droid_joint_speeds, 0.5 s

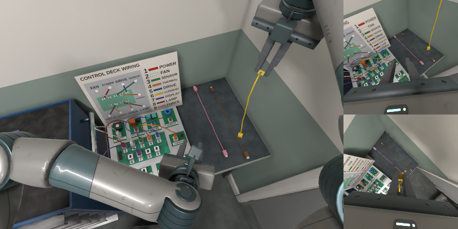R joints 137 35 -123 47 -64 109 48, 663 -467 443, 6 -5 -100, -67 -74 0, 15. L joints 117 -14 -91 100 -111 86 102, 525 -271 259, 69 -20 -69, -27 -96 0, 37. Torso joints 590. Base. Camera 335 -225 805, 49 2 -87, -4 -100 -5

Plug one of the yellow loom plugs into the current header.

[0.02, -0.06, 0.02, -0.01, 0.25, 0.13, 0.82, 1.00, 0.00, 0.00, 0.00, 0.00, 0.00, 0.00, 0.00, 0.71, 0.000, 0.000, 0.000, 0.000]
